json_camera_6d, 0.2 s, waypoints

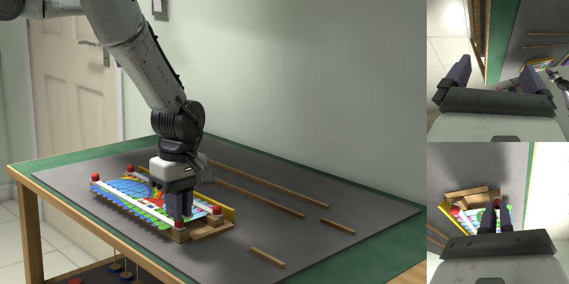R -64 124 1030, -1 96 29, -76 18 -63, 11. L -254 -256 1704, 24 97 -2, 58 -16 -80, 94. Base. Camera 492, 1 -96 -29
{"right": {"position": [-0.064, 0.124, 1.030], "rotation": [0.655, 0.228, -0.721, -0.756, 0.180, -0.630], "gripper": 0.011}, "left": {"position": [-0.254, -0.256, 1.704], "rotation": [0.777, -0.179, 0.604, 0.582, -0.164, -0.797], "gripper": 0.094}, "base": [0.000, 0.000, 0.000]}

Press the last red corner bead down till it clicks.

{"right": {"position": [-0.064, 0.125, 1.030], "rotation": [0.655, 0.229, -0.720, -0.755, 0.180, -0.630], "gripper": 0.000}, "left": {"position": [-0.254, -0.256, 1.704], "rotation": [0.777, -0.179, 0.604, 0.582, -0.164, -0.797], "gripper": 0.094}, "base": [0.000, 0.000, 0.000]}
